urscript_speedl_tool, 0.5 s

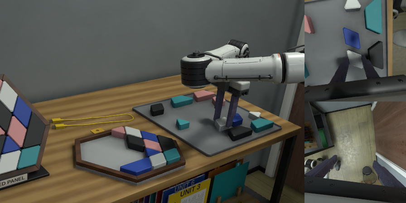R 968 466 1800, 0 100 0, 93 0 38, 128. L 326 660 1434, 0 100 0, 65 0 -76, 46. Base. Camera 692, 4 39 92, 99 -11 0

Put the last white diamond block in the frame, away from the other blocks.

speedl(in_tool([0.000, 0.000, 0.000, 0.00, 0.00, 0.00]), a=5) # right
rq_move(0) # right
speedl(in_tool([-0.018, -0.002, -0.069, 0.00, 0.00, -0.05]), a=5) # left
rq_move(184) # left
set_base([0.000, 0.000, 0.000])
